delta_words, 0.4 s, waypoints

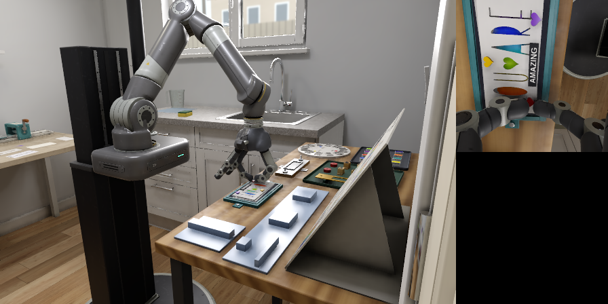R 74 356 969, 0 100 0, -86 0 52, 4, tips 0 -16 158, 30 116 164, 0 12 161, -30 113 167. Camera 379, -1 26 97, 100 2 0

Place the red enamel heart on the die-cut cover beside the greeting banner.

R right 9 up 4 near 6 tipnear 1 tipright 1 open 9t500497500i500505496m500505500r500507494
